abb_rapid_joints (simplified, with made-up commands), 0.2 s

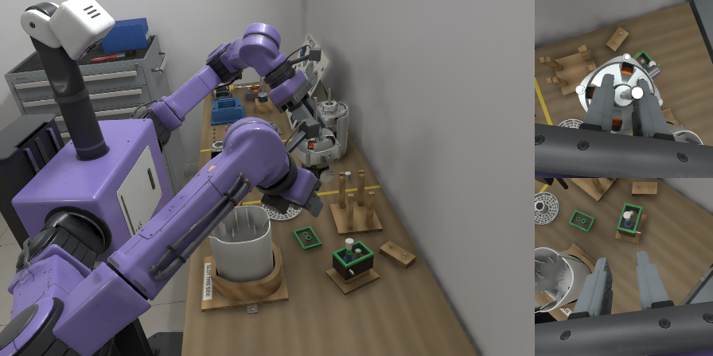R joints 123 58 86 106 93 87 -31, 503 -145 317, 31 49 -82, 84 -54 0, 30. L joints 120 41 96 104 62 102 15, 525 93 346, 54 -19 -82, -33 -94 0, 24. Torso joints 642. Base. Camera 522 -729 763, -12 83 -55, 99 8 -9
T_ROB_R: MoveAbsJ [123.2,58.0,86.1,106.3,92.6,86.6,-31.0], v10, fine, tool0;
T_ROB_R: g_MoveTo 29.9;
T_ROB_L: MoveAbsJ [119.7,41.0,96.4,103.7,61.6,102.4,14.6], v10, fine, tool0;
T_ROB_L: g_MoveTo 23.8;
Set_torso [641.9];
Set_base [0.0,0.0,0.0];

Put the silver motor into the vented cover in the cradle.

T_ROB_R: MoveAbsJ [123.3,58.2,86.1,106.6,92.6,86.5,-30.9], v10, fine, tool0;
T_ROB_L: MoveAbsJ [118.4,42.2,99.8,105.3,67.5,99.9,5.1], v100, fine, tool0;
T_ROB_L: g_MoveTo 0.4;
